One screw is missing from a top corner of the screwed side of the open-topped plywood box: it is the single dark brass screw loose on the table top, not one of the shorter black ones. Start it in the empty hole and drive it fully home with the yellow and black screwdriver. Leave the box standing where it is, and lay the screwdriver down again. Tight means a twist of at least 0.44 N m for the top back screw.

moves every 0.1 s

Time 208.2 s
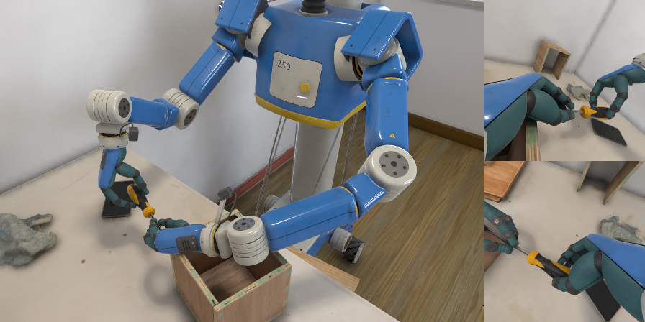C536 R438646411558581509430555454024t514527624i523565625m506566625e452628489 L455646388447538576583502556000t515461625i524448626m506446626e575618398

R500501497513501481500 Lt500496498m500501499
R502499498504501494500t504520494i499491498m500491497 Lt500493497i499502499m500502498
R503498499493500510500t501507498i500497499m500497499
R504497500484500523500t500499500i500501500m500501500 Lt500492498i499503500m500503499
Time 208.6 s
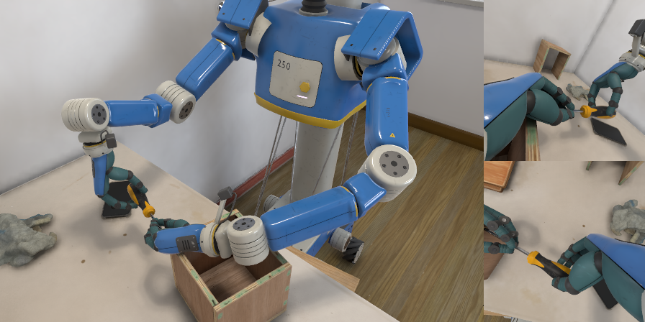C536 R438646411567573514437566459025t514526624i523565625m505567625e452623486 L455646388447538576583502556000t516460624i523450625m506447625e575618398

R505497501479500532500t500497500i500503500m500503500
R506497502477500534500t500495500i500505500m500505500
R506498503476499534500t501489500i500511500m500510500
R505499504476499534500t501492500i500511500m501509500 Li499503499m500504498
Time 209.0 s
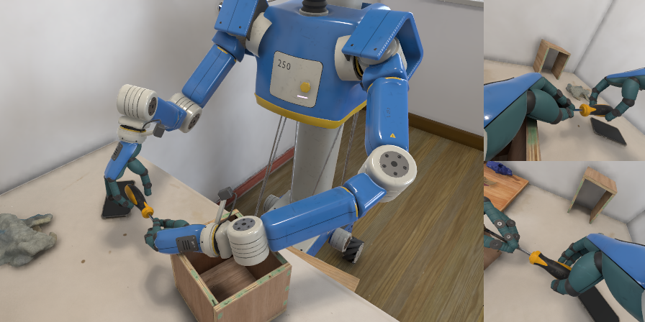C536 R438645410527595487418515445037t514520624i523572625m506574625e454640501 L455646388448538576583502556000t515458624i523451625m506447626e575618398

R505501505476500535500t501496500i500506500m501505500
R505502505476500534500t501500500i501500500m501500500
R504503505477500533500
R503504505478500532500i500499500e512520543
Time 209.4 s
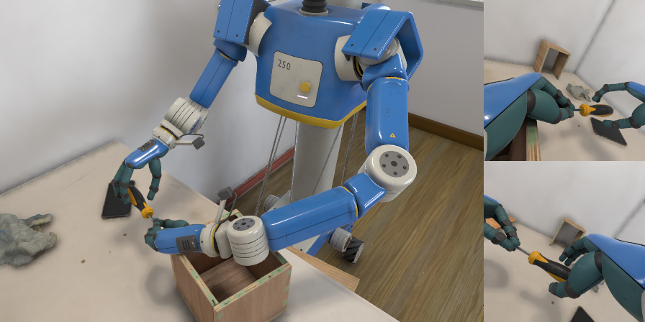C536 R439645411481587455425457449046t515516624i524577625m507578625e459652520 L455646388448538576583502556000t515458624i523452625m507447625e575618398

R503505504480500529500e513517536
R502505503482500526500e515514528
R501505502484501523500e517511520
R501505501485501521500e515508514
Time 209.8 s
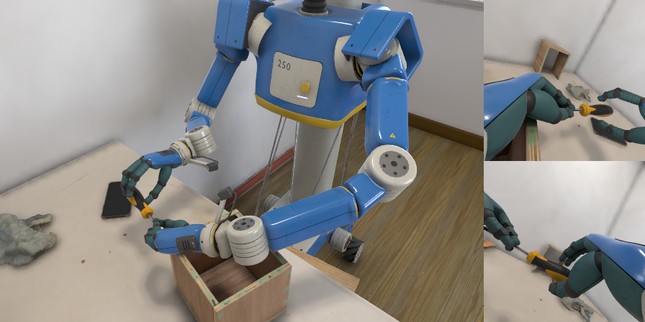C536 R439645412452559435449421466045t515517624i524577625m507577625e465658533 L455646388448538576583502556000t515458624i523451625m507447625e575618398

R501505501486500520500e510506509
R501505501487500519500e504503505
R501504500492500513500
hold
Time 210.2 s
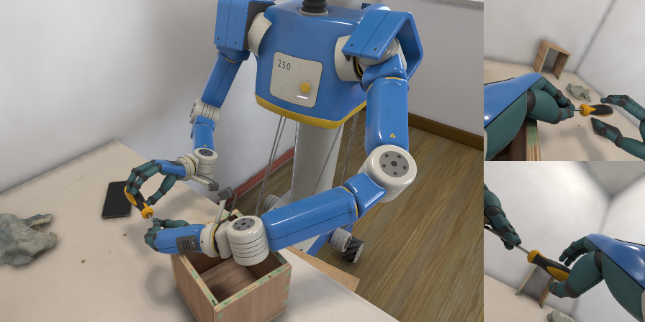C536 R439647412441534427470407481045t515517624i524577625m507577625e467659535 L455646388448538576583502556000t515458624i523451625m507447625e575618398

R499498500499500501500
hold
R499499500
hold
R499499499t500505500i500495500m500495500
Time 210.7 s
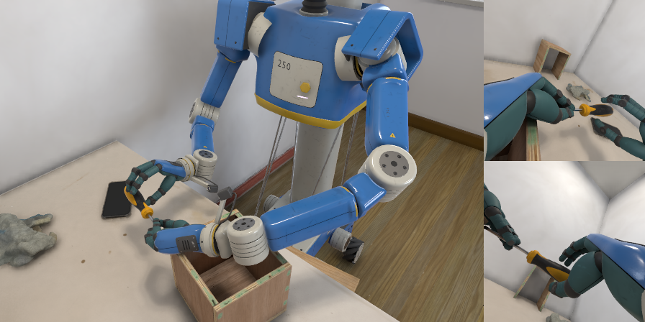C536 R439646412440533427471406482045t515517624i524577625m507577625e467659535 L455646388448538576583502556000t515458624i523451625m507448625e575618398

R498499498500499500500
R498499498501498500500i500495500m500495500
Rt500504500i500495500m500495500
Ri500495500m500495500
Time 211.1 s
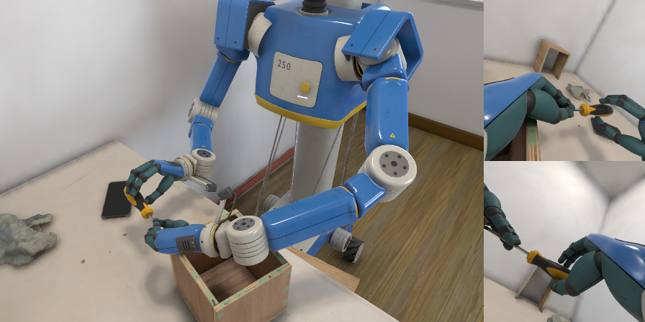C536 R438646412442533426471406480034t515522624i524571625m507571625e466659535 L455646388448538576583502556000t515458624i523451625m507448625e575618398

Rt500504500i500495500m500495500
Rt500504500i500495500m500495500
Rt500499500i500495500m500501500
Rt500501500i500499500m500499500
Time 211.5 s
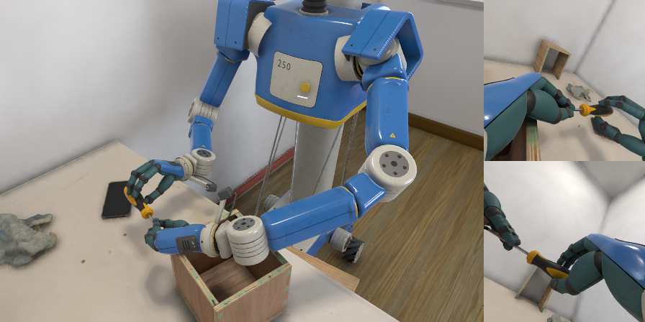C536 R438646412442533426471406480029t515522625i524565626m507568625e466659535 L455646388448538576583502556000t515458624i523451625m506448625e575618398

Rt501511498i500497499m499495498
R499500499t502522494i499492497m499490496
Rt502527491i498488496m499488495
R500499499m500488495 Lt500495498i500502499
R501499498500500499500i498488496m500487495 Lt500500499i501496500m500499499
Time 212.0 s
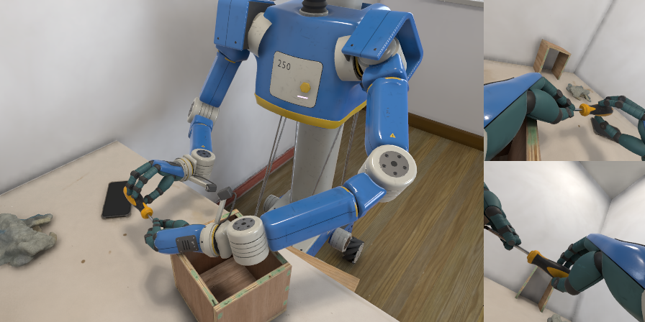C536 R438646411442533426471406480025t515526624i523565625m506567625e466659535 L455646388447538576583502556000t515458624i523452625m507448625e575618398

R501498497503500495500 Lt500506500i500496499m500495500
R501497497508501489500 Lt500507500i501490501m500493500
R501495498512501484500 Li502488500
R501495498514500481500e497498490 Li501489500m500497500
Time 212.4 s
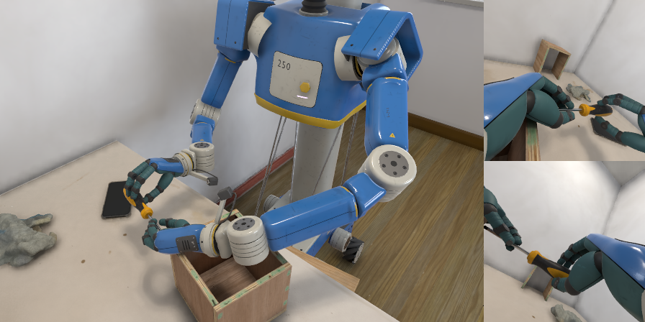C536 R438646411446548430459413472025t514526624i523565625m507567625e468659534 L455646388447538576583502556006t515464624i524444625m507441625e575618398

R500494497515500479500e489493484 Li500495500m500499500
R499495497517501477500e486490477 Li499500500
R499495496519501473500e486487470 Lm500501500
R498496496521500469500e486483462
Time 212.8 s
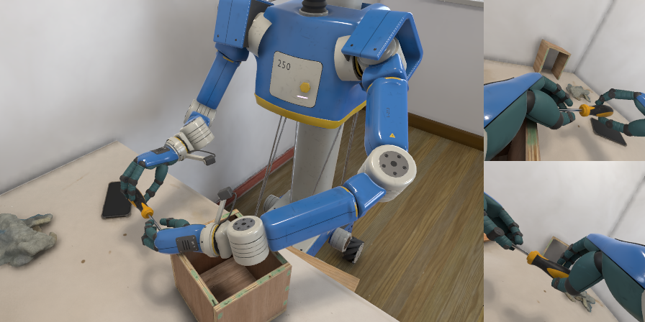C536 R438645411466576445434439456025t514526624i523564625m507566625e463656526 L455646388447538576583502556010t515465624i524440625m506440625e575618398

R497496495522500467500e486479455
R496497494524500465500t505526492
R496497494525500465500
R497498495524500465500
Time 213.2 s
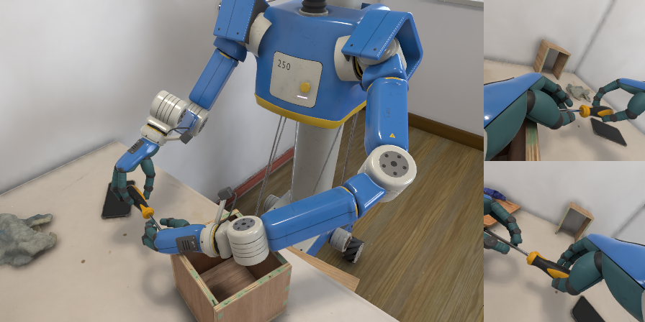C536 R438646411507596474417491445025t514525624i523564625m507566625e458647507 L455646388447538576583502556009t515465624i524441625m506441625e575618398

R497499495524500464500 Lt500497500i500504500m500505500
R497501495524500464500e484455460
R497502495524500465500e483451464 Lt500497500i500504500m500505500
R497502495522501467500e488451466 Lt500497500i500504500m500501500
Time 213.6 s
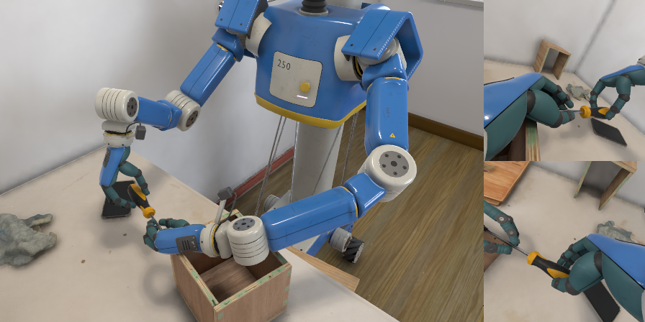C536 R438646411553585505427549452025t514525624i523564625m507566625e453630491 L455646388447538576583502556003t515462624i524444625m507445626e575618398

R499501496517501474500 Lt500497501i500504501m500499500
R501499498508500487500 Lt500498500i500504500
R502498499498500503500t503514497i499494499m499493498 Lt500498499i499500499m500503499
R503497499488500518500t499500500i500499500m500499500 Lt500495497i499501498m500505498
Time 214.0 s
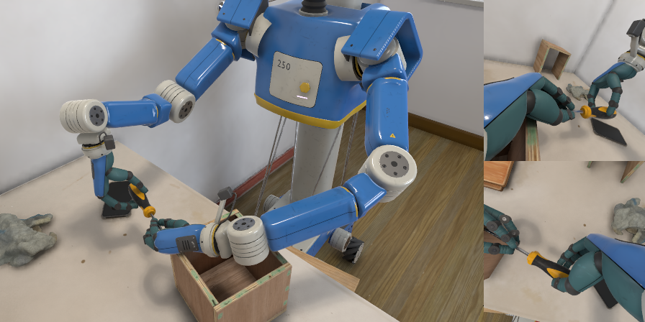C536 R438646411569571515439568460025t514525624i523564625m507566625e452621485 L455646388447538576583502556000t515461625i524448625m507445625e575618398

R504497500481500528500t500498500i500502500m500502500
R506497502477499532500t500496500i500504500m501504500 Lt500494498i500502499m499504499
R506498503476499534500t501491500i500511500m500510500
R506499504476499535500t501492500 Li500501500
